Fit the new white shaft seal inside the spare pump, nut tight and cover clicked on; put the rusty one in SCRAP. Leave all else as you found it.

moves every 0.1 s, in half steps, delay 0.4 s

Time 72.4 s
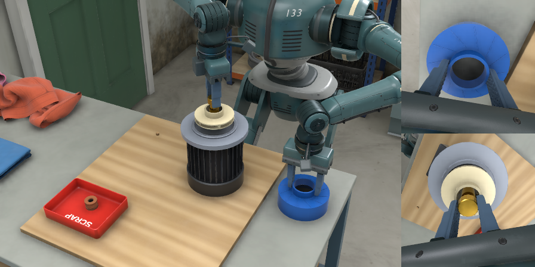C536 R505672515501600499519499402028e476618585 L560725493500600500412500548058e631654512

R498500500502564500500
R498500500502522500500
R498500500502504500500
hold
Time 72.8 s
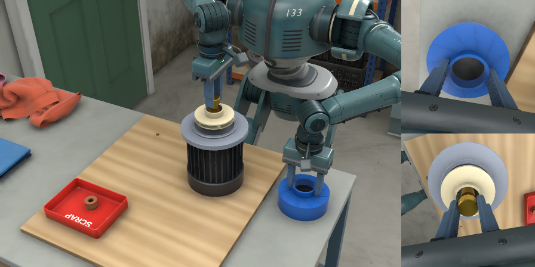C536 R505672515501600499441500420028e481613586 L560725493500600500412500548058e631654512

R498500500502492500510
R498500500502454500500
R500502500502412500500
R500502500500392500500
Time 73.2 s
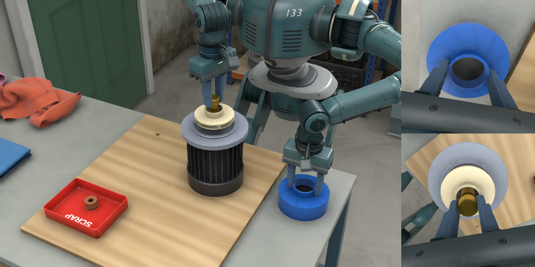C536 R505672515500600499426500432028e482612587 L560725493500600500412500548058e631654512

R500500500500390500500
R502500500500388498500
R502500500502388498500
R500500498500390500500
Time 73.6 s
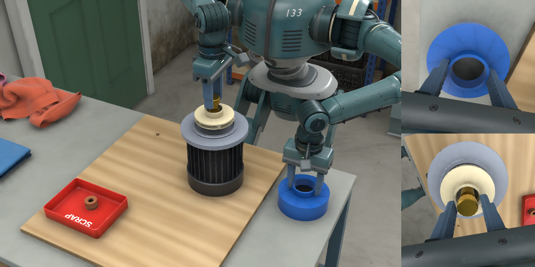C536 R505672515500600500453500412038e480614586 L560725493500600500412500548058e631654512

R500500498500390500500e491512496
R500500500500390500500
R500500500500390500500
R500500500500390500500
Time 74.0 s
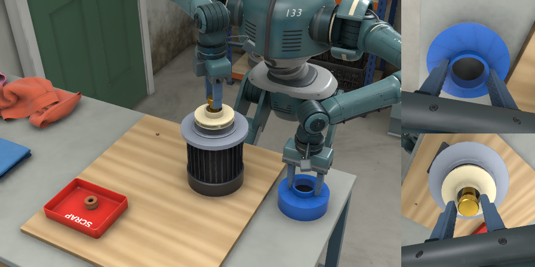C536 R505672515500600500535500406038e476619584 L560725493500600500412500548058e631654512

R500500500500390500500
R502500500500390498500
R502502500502388498500
R500500498500390500500e497512495
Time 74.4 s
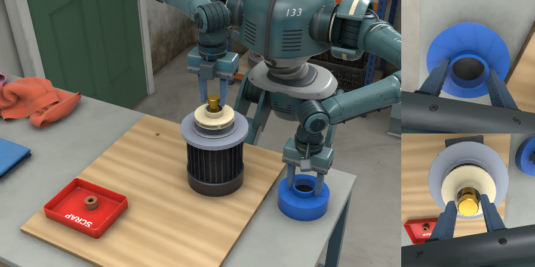C536 R505672515500600500596500472038e474622583 L560725493500600500412500548058e631654512

R500500498500390500500
R500500500500390500500
R500500500500390500500
R500500500500390500500
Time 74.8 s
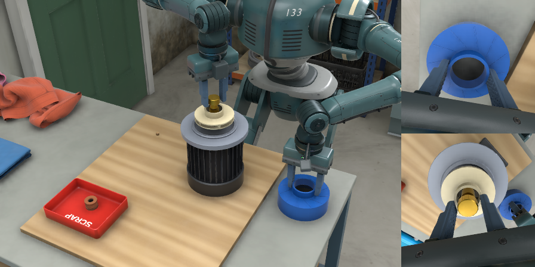C536 R505672515500600500585500553038e472626582 L560725493500600500412500548058e631654512

R500500500500390498500
R500502500502390498500
R500500500500390500500e501506496
R502500498500390500500
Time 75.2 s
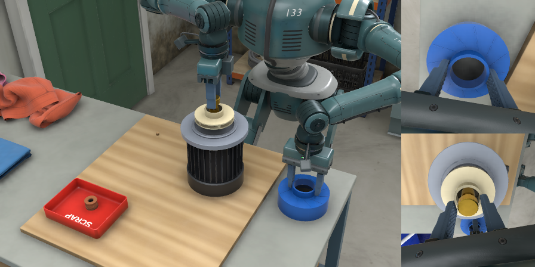C536 R505672515500600500518500598038e471629581 L560725493500600500412500548058e631654512

R500500500500404500462
R500502500500482500500
R498500500500564500500
R500500498500604500500
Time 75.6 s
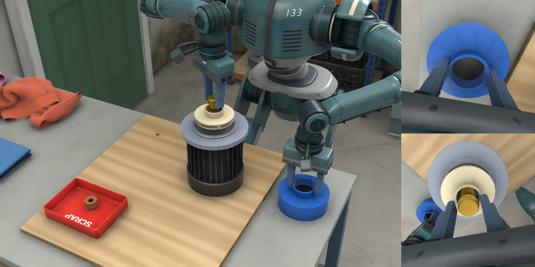C536 R505672515500600500439500579038e470632580 L560725493500600500412500548058e631654512

R500500498500610500500
R500500498500610500500e505482505
R500500498500612502500
R500500500500612502500
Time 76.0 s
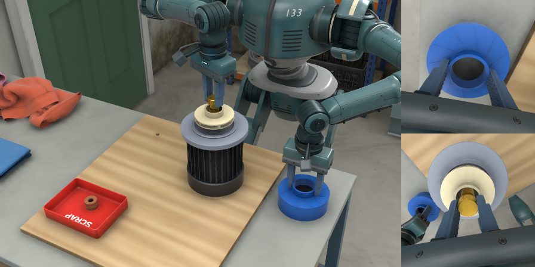C536 R505672515500600500443500582027e470633580 L560725493500600500412500548058e631654512

R500500500500610502500
R500500500500610502500
R500500500500610502500
R500500500500610502500
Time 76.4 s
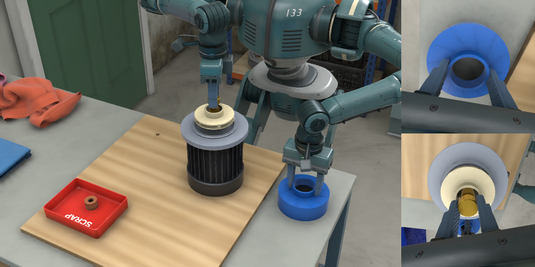C536 R505672515500600500524500597027e471629581 L560725493500600500412500548058e631654512

R500500500500610502500e509478508
R500500500500610502500
R500500500500612502500
R500500500500612502500
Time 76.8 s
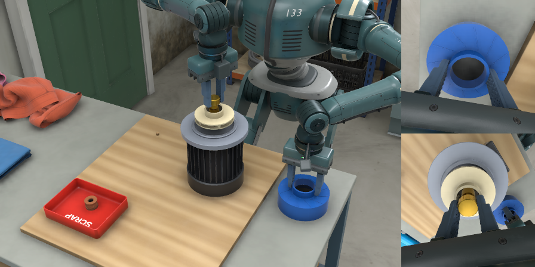C536 R505672515501600500588499548027e471627582 L560725493500600500412500548058e631654512

R500500500502610502500
R500500500502610502500
R500500500502612502500e517478507
R500500500502610502500
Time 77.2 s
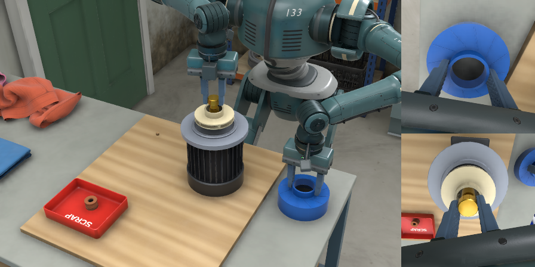C536 R505672515501600500594499467027e473623583 L560725493500600500412500548058e631654512

R500500500502610502500
R500500500502610502500
R498500500502610502500
R498500500500612500500
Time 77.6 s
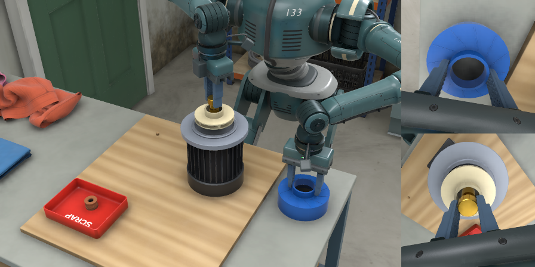C536 R505672515501600500539499408027e475619584 L560725493500600500412500548058e631654512

R498500500500602500500
R498500500500564500500
hold
R498500500500504500500
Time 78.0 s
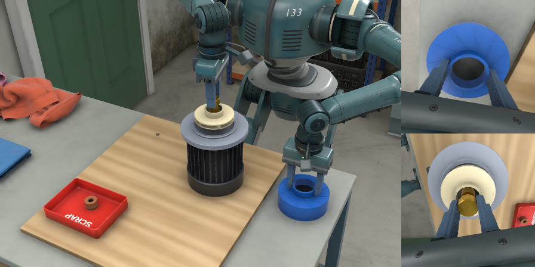C536 R505672515500600500458500409027e479615586 L560725493500600500412500548058e631654512

Re508496502
hold
hold
R498500500500452500511
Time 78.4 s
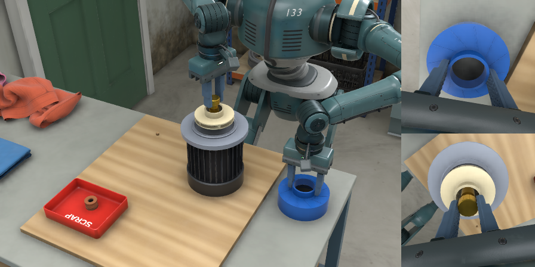C536 R505672515500600500427500432027e481613586 L560725493500600500412500548058e631654512

R498500500500406500500
R500500498500392500500
R502500498502390500500
R502502500502390500500
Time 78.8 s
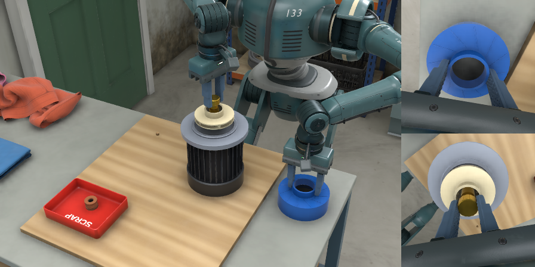C536 R505672515500600500429500429027e482612587 L560725493500600500412500548058e631654512

R500502500500390500500
R500500500500388498500
R500500500500390498500
R500500500500390500500e491512496
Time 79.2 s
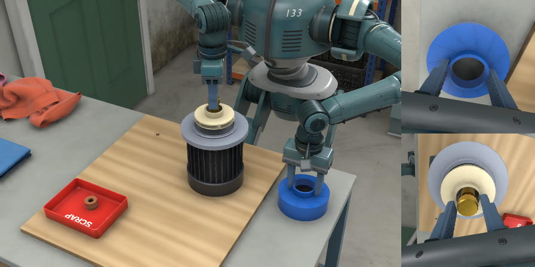C536 R505672515500600500503500400038e478617585 L560725493500600500412500548058e631654512

R502500500500390500500
R502500500500390500500
R500502500500388500500
R500500498500388498500
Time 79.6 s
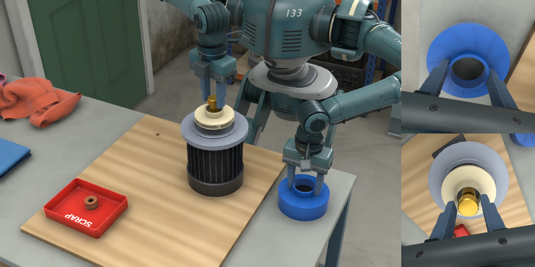C536 R505672515500600500577500436038e474621584 L560725493500600500412500548058e631654512

R500500498500390498500
R500500500500390500500
R500500500500390500500e496510497
R500500500500390500500
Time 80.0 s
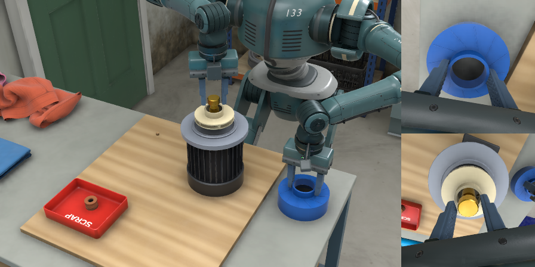C536 R505672515500600500600500503038e472624583 L560725493500600500412500548058e631654512

R500500500500390500500
R500500500502390500500
R500500500502390500500
R502502498500390500500
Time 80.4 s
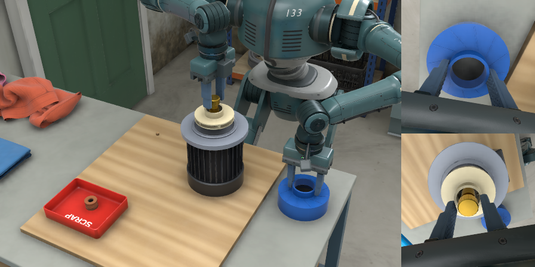C536 R505672515500600500556500583038e471628581 L560725493500600500412500548058e631654512

R500500498500388498500
R500500500500388498500e498506498
R500500500500390500500
R500500500500390500500
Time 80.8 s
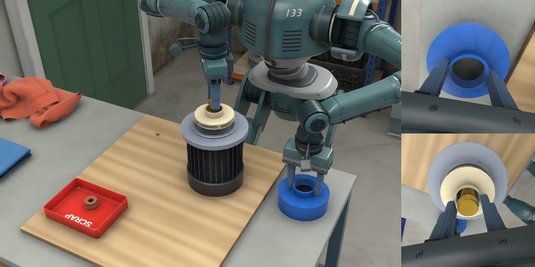C536 R505672515500600500477500597038e470631580 L560725493500600500412500548058e631654512

R500500500500390500500
R500500500500390500500
R500500500500404500462
R500502500500482500500
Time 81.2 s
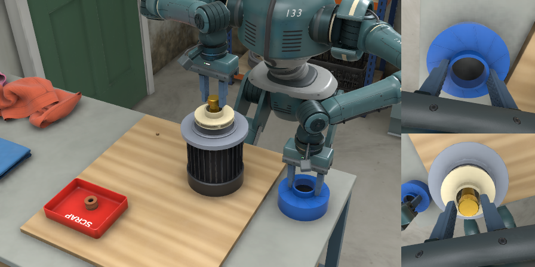C536 R505672515500600500418500557038e470633580 L560725493500600500412500548058e631654512

R500502500500566500500
R502500500500604500500
R502500500500610500500e504484503
R502500500500610500500
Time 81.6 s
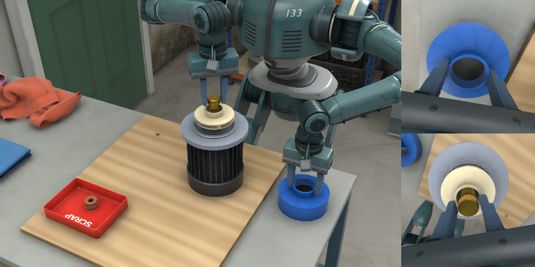C536 R505672515500600500402500481035e469636579 L560725493500600500412500548058e631654512

R502500500500610500500
R502500500500610500500
R502500500500610500500
R502502500500610500500
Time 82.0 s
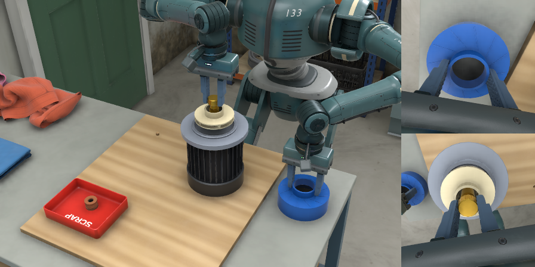C536 R505672515500600500415500552027e469634579 L560725493500600500412500548058e631654512

R502502500500612500500e505482505
R502502498500610500500
R502502498500610500500
R500502498500612500500
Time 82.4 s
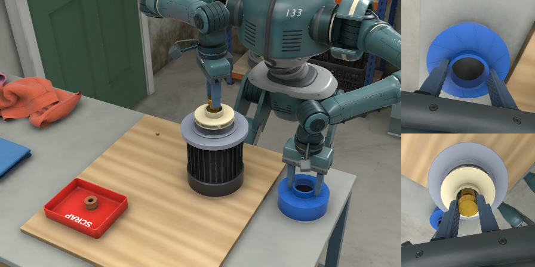C536 R505672515500600500481500598027e470632580 L560725493500600500412500548058e631654512

R500502498500610500500
R500502498500610500500
R500502498500610500500
R500502498500610500500e511478506
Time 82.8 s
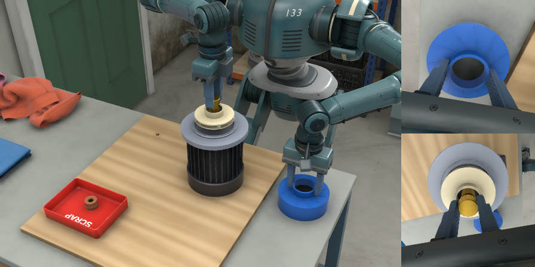C536 R505672515500600500561500579027e471628581 L560725493500600500412500548058e631654512

R500502498500612500500
R500502498502612502500
R500502498502602500500
R500502500500564502500
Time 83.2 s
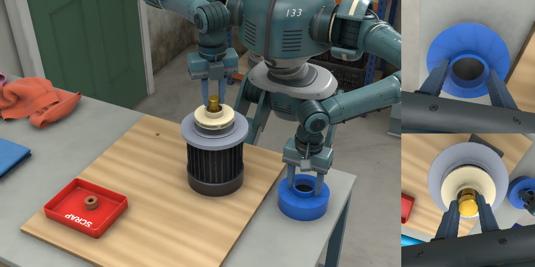C536 R505672515501600500600499509027e472626582 L560725493500600500412500548058e631654512

hold
hold
R498502498502500500500
hold
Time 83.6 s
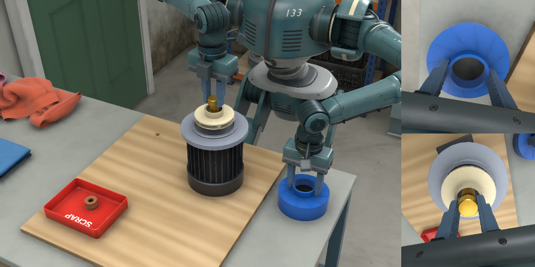C536 R505672515501600500581499442027e474622584 L560725493500600500412500548058e631654512

hold
R498502500500546500500 L500490500
R498502500500592502500 L500476500
R498502500500608502500 L498452498
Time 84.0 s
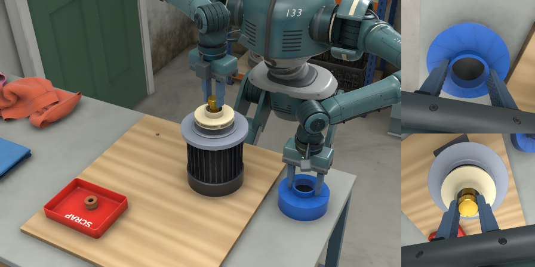C536 R505672515501600500575500433027e474621584 L560725493500600500412500548058e631654512

R498502500500610502500 L499432496
R498502500500612502500e519478506 L499422494
R498502500500610500500 L501422494
R498502500500610500500 L500422492
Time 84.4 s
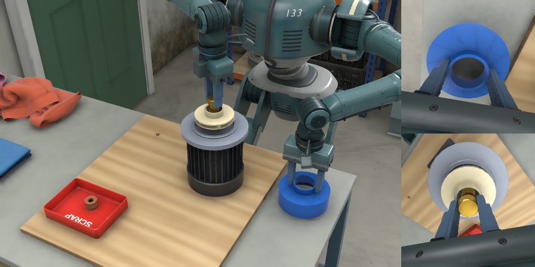C536 R505672515500600500539500408027e475620584 L560722493500600501412500548058e631653512

R498502500502594502510 L498422487
R498502500502518500500 L498420487e493468505
R498502500500436500500 L498422487e493464507
R500498500500398500500 L498424487
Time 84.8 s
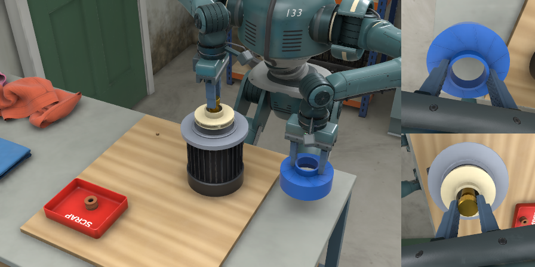C536 R505672515501600500458500409027e478615586 L561705492500600500412500548058e632648513

R502498500500390500500 L500424488
R500500500500390500500 L500426488
R500500500500388498500e487514495 L500430490
R500500500500388498500 L500438492
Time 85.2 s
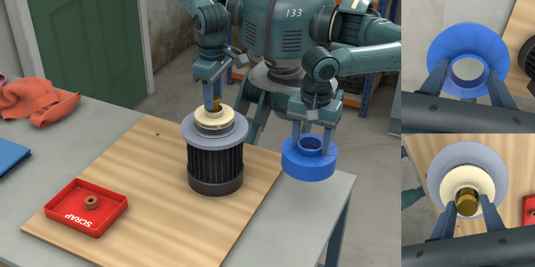C536 R505672515500600500462500407037e479615586 L560688489500600501412500548058e631641514

R500500500500390500500 L500446492
R500500500500390500500 L500458492
R500500500500390500500 L499468496
R500500500500388500500 L500478498
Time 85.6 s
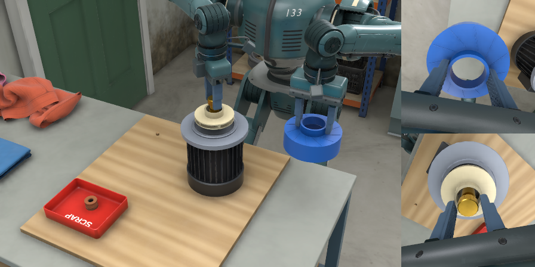C536 R505672515500600500534500406037e476619584 L560674487500600501412500548058e628635515

R502500500500388498500 L500486498
R502500500500390498500
R500500500500390500500e496512497
R500500500500390500500
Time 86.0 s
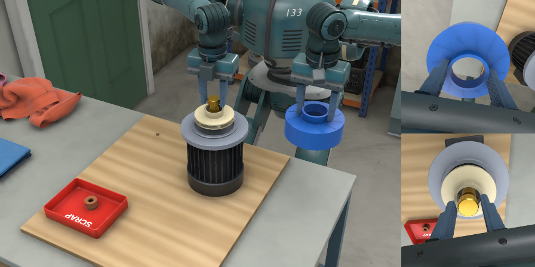C536 R505672515500600500596500472037e473623583 L560663485500600500412500548058e625631516

R502500500500390500500 L500498500
R500500500500390500500
R500500500500390500500
R500500500500390500500
